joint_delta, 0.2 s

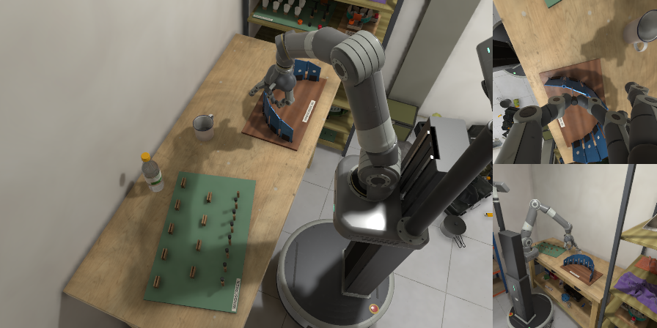R joints 5 19 -46 116 8 55 -49, 405 -337 231, 9 -3 -100, 86 -49 9, 6, tips 0 -17 175, 30 98 176, 0 12 178, -30 95 176. Torso joints 860. Base. Camera 361 697 1338, 9 -55 -83, -99 -15 0

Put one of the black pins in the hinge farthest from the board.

R564537499455520522475494t500516493i500500500m500475487r500500500 B500500500
